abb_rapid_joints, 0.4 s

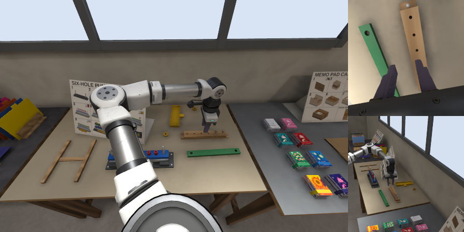R joints -34 101 92 111 80 84 14, 670 -169 114, -1 0 -100, 100 0 0, 34. Torso joints 619. Base. Camera 251 -3 613, 71 -2 -71, -3 -100 0
MoveAbsJ [-34.4,101.3,92.0,111.2,79.9,84.3,13.8], vmax, fine, tool0;
g_MoveTo 34.5;
Set_torso [618.6];
Set_base [0.0,0.0,0.0];

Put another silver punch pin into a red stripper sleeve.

MoveAbsJ [-22.0,99.2,95.1,100.0,81.8,83.3,12.8], vmax, fine, tool0;
Set_base [0.0,-0.1,0.0];
